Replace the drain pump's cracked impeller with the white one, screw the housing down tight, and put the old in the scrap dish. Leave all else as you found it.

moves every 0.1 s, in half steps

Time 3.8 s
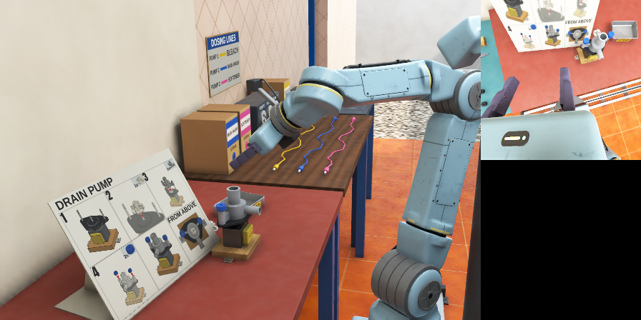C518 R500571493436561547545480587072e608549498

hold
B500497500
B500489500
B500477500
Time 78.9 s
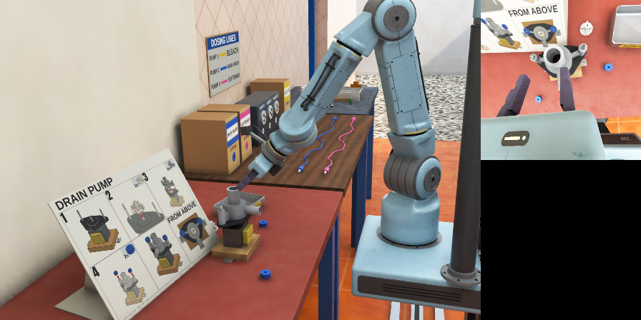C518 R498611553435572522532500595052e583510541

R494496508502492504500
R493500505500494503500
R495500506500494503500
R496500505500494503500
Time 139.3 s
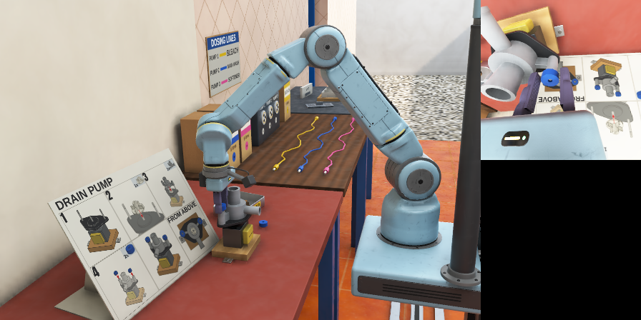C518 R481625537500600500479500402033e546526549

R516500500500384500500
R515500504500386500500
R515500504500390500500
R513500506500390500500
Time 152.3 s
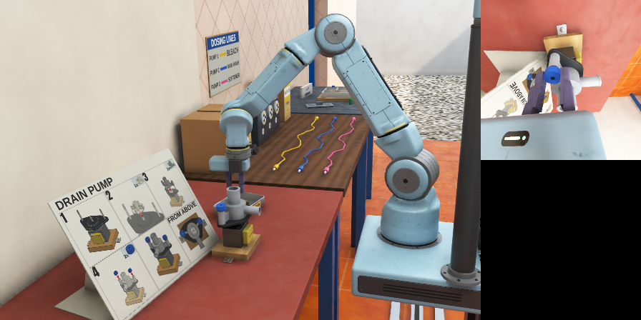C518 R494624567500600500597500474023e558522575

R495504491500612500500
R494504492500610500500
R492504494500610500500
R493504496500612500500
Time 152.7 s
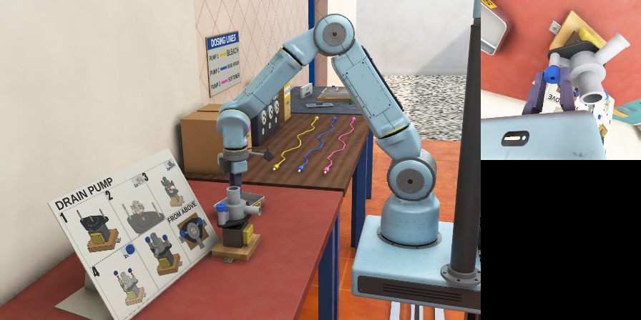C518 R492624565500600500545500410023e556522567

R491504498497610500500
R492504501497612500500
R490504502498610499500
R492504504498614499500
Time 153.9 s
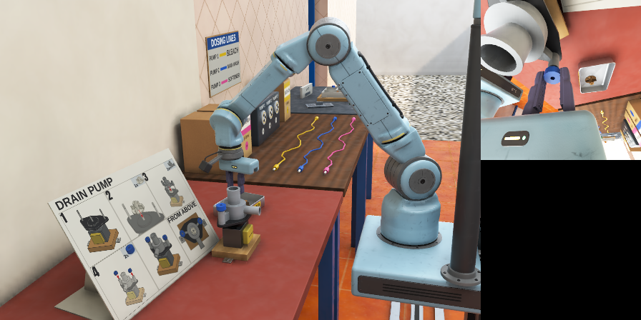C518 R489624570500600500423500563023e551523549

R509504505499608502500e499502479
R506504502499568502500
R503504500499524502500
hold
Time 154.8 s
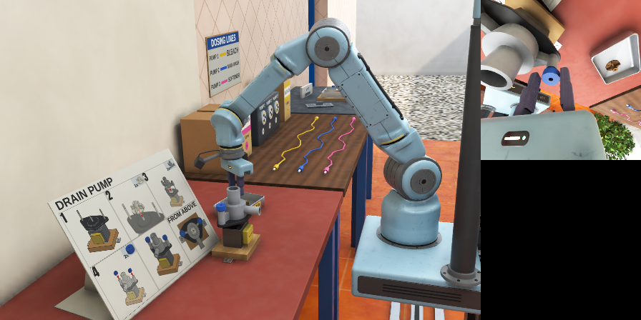C518 R489624570500600500442500581033e550524548

R489498491500394500500
R492500488500390500500
R496500486502392501500
R499500486502392501500
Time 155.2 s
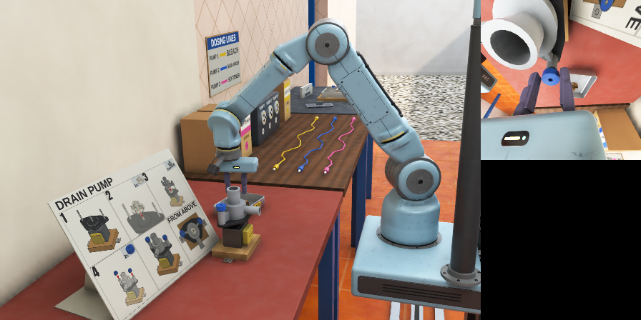C518 R487624568500600500402500522033e551523553

R502500486500394500500
R503500487500394500500
R507500488500392500500
R510500488501392498500
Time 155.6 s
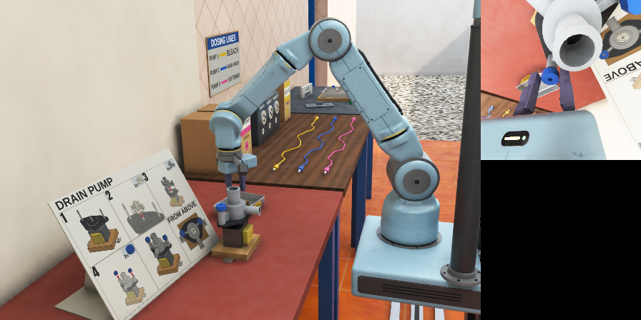C518 R488624565500600500418500443033e552523559

R512500492503390500500
R512500495500392500500
R514500499500392500500
R516500500500392500500
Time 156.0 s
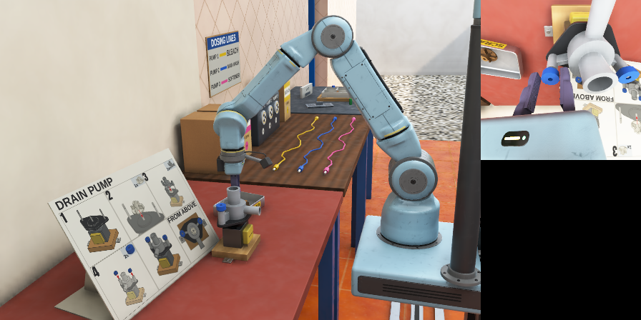C518 R490624564500600500488500401033e555522564

R514500502500394500500
R513500506502392501500
R511500509502390501500
R509500510500390500500
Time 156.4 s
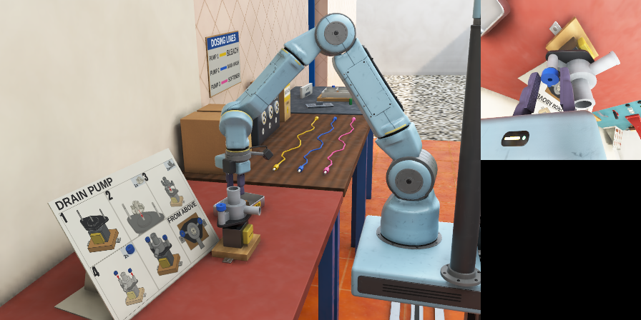C518 R494624565500600500573500432033e558521570

R507500514501392498500
R506500515500392500500
R503500513500396500500e505510544
R498502514500394500500
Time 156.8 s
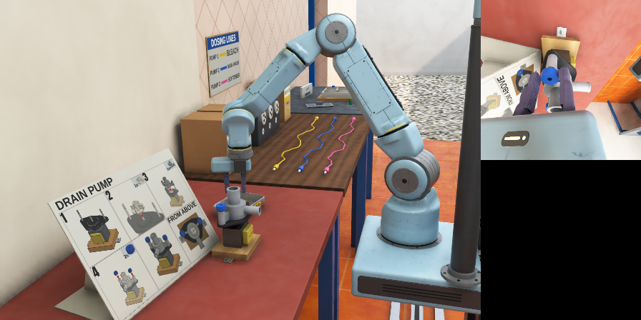C518 R495624567500600500600500497033e559523578

R496502515500394500500
R494500511500398500500
R495500506500434500500
R497500503500476500500
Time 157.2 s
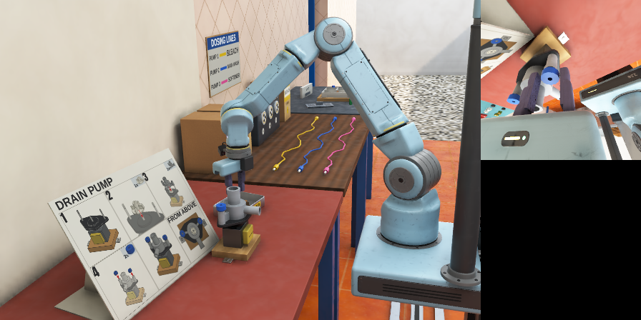C518 R494624570500600500574500567033e559526586

R500500500500496500500
hold
hold
hold
R498500499500500500467
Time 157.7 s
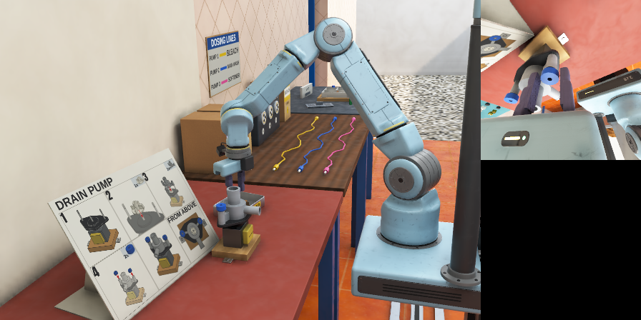C518 R494624570500600500571500571033e559526586

R495500496500508500500
R498500493500544500500
R504500493500584500500
R503500490500602500500
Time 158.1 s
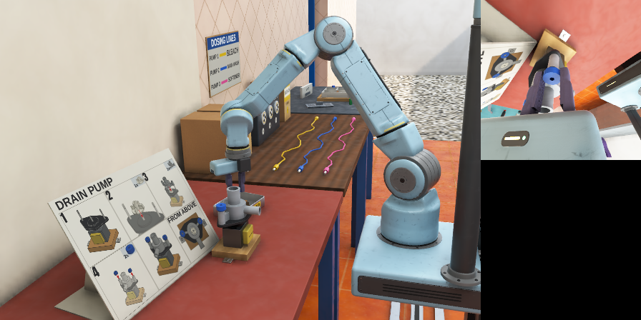C518 R494624569500600500594500535025e559525582

R502500488500606500500
R499500489500608500500
R498500490500608500500
R495500491499610502500
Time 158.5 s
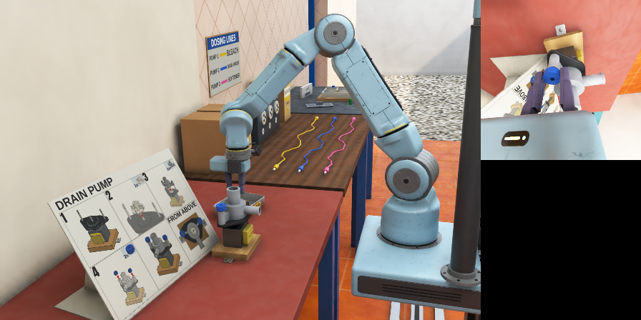C518 R494624566500600500593500464024e558522574

R494500492499610502500
R492500494500610500500
R491500495500610500500
R490500497499612502500
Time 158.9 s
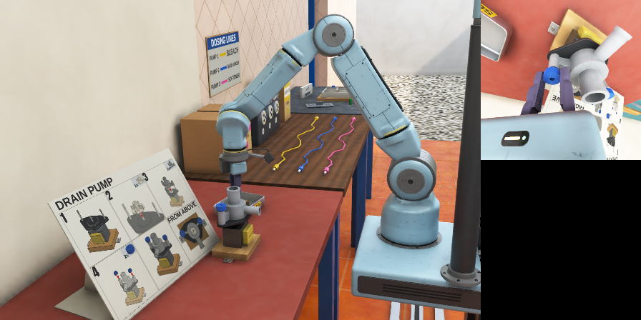C518 R492624565500600500535500406024e556522567

R490500499499610502500
R490500502498610499500
R492500504498614499500
R492500506497616500500
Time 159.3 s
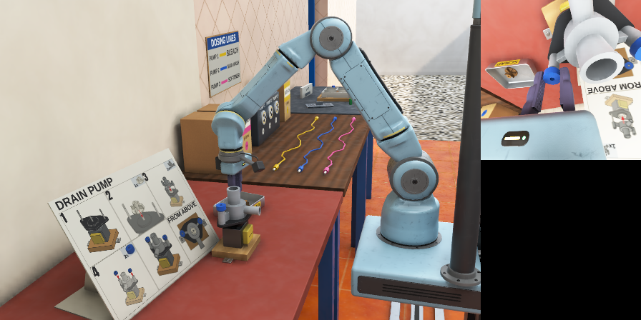C518 R489624565500600501452501412024e554522561

R494500508497614500500
R495500509497614500500
R497500510497616500500
R500500510499614502500
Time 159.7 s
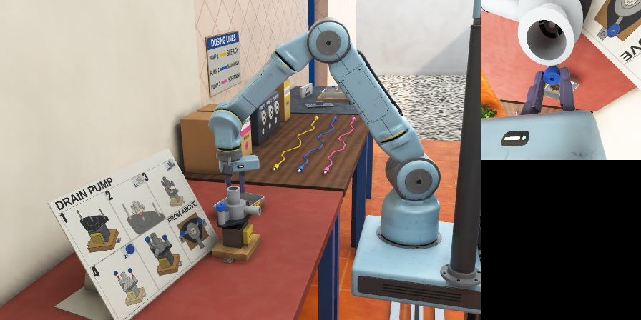C518 R488624567500600500400500493024e551523555

R502500510499614502500
R505500509499614502500
R508500509499616502500
R509500508499616502500
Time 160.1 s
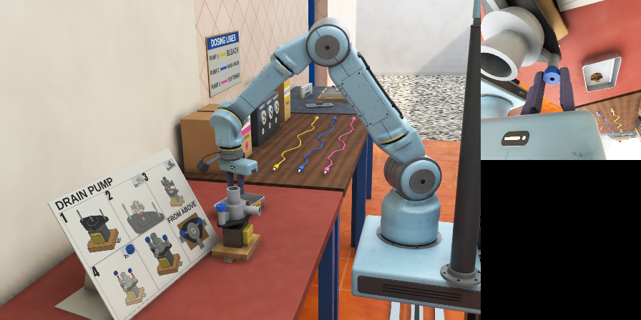C518 R489624570500600500423500564024e550524549

R512500505499616502500
R509500502499600502500
R506500499499558502500e500500490
hold
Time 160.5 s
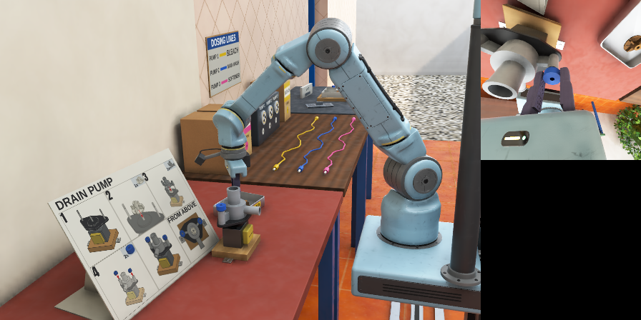C518 R491624571500600500483500599024e550524543

hold
hold
hold
R499500502500498500510
R499500504500492500508
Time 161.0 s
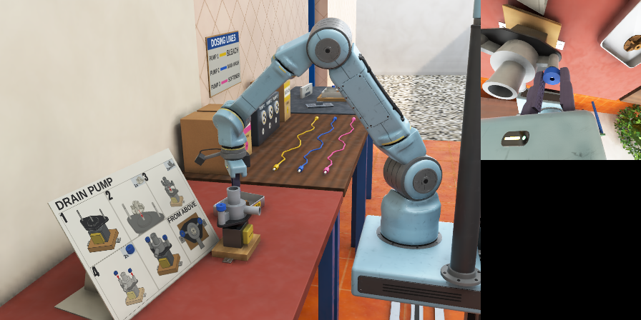C518 R490624571500600500482500598027e550524543

R493500502500450500500
R488500498500408500500
R487500494500388500500
R489500491500386500500
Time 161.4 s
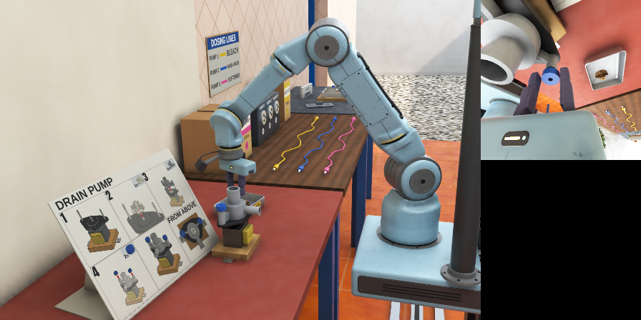C518 R488624570500600500423500564032e550524549

R492500488500386500500
R494500485500386500500
R497498485503386500500
R502498486503386500500
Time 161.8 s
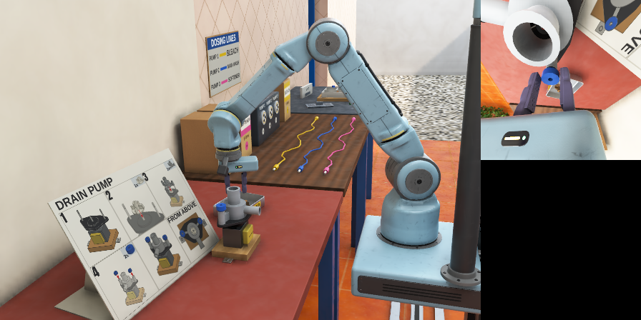C518 R487624567500600500400500493032e551523554

R504500485500386500500
R507502488500388500500
R512500489500384500500
R513500490500386500500
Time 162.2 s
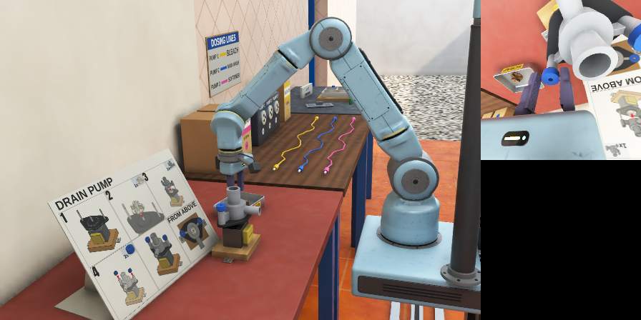C518 R489624564500600500452500412032e553522560

R514500493502384501500
R515500497503388500500
R516500500501388498500
R512500505500392500500
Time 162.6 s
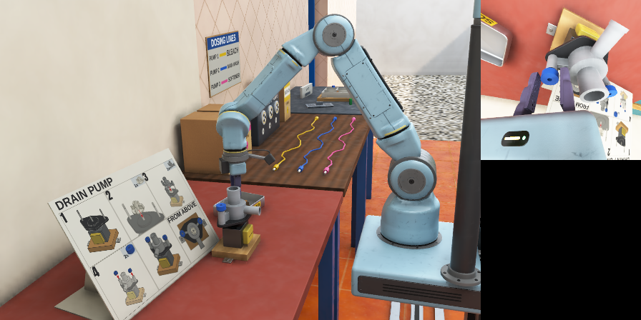C518 R492624564500600500526500403032e556522566

R512500507500392500500
R514500509500390500500
R509500510500392500500e511504540
R507500514500392500500
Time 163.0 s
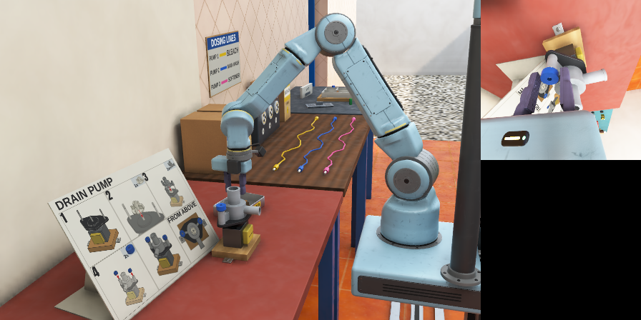C518 R495624566500600500593500463032e558522573

R503500515500392500500
R501500514502394501500
R497500513502398501500
R495502512500396500500
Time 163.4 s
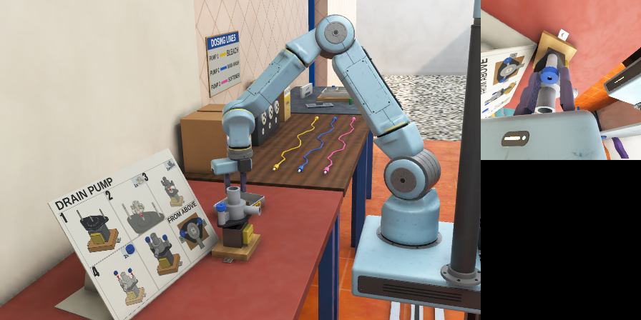C518 R494624569500600500591500542032e559524581

R494502511500412500500
R496500507500454500500
hold
hold
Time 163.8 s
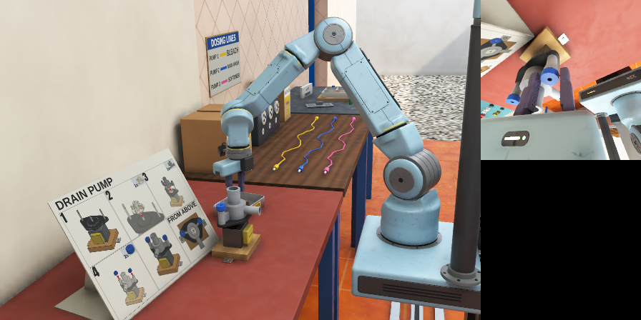C518 R494624570500600500573500568032e559525585

hold
R498500496500500500467
R497500495500508500500
R498500493500544500500
R504500493500584500500
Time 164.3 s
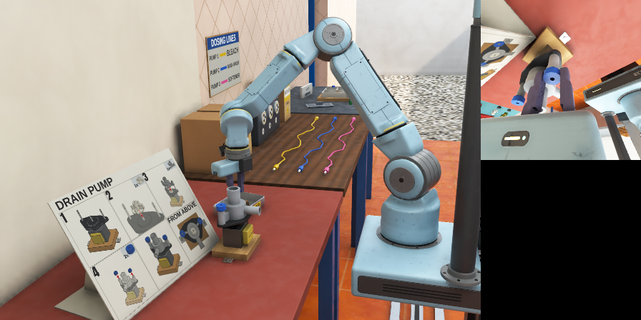C518 R493624569500600500578500563024e558525584

R503500490500602500500
R503500490498606499500
R501500490499606502500
R499500489499608502500
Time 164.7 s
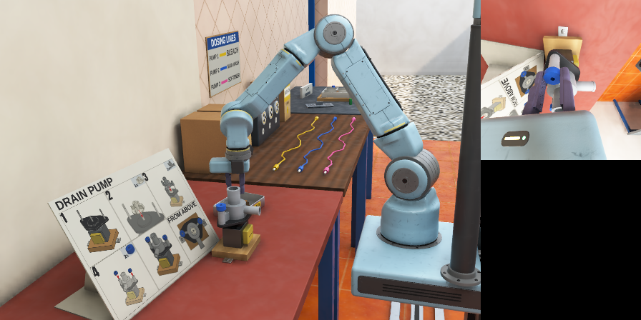C518 R494624567500600500598500481023e558523576

R498500490497612500500
R495500491497610500500
R494500492500608500500
R492500494500612500500
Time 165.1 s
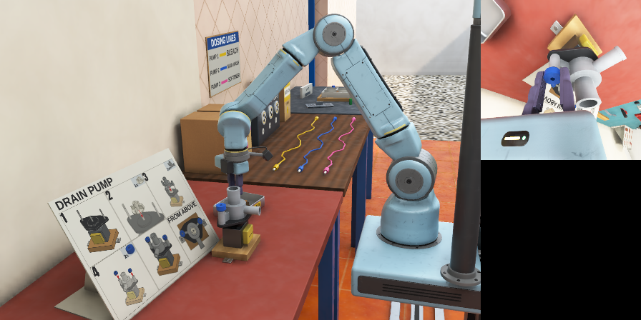C518 R492624565500600500551500414023e556522568

R493500496500612500500
R491500498498610499500
R492500501497610500500
R492500504497612500500
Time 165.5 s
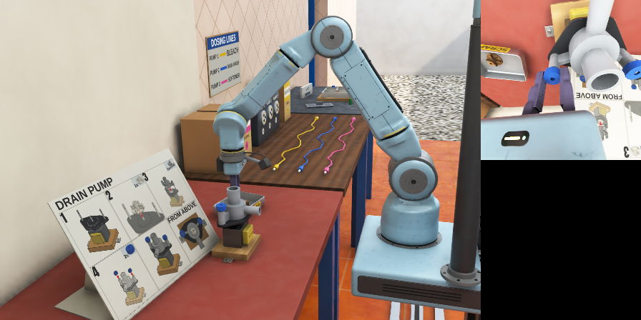C518 R490624565500600500469500405023e554522562

R492500504497616500500
R494500508497616500500
R495500509497616500500
R498500509497616500500
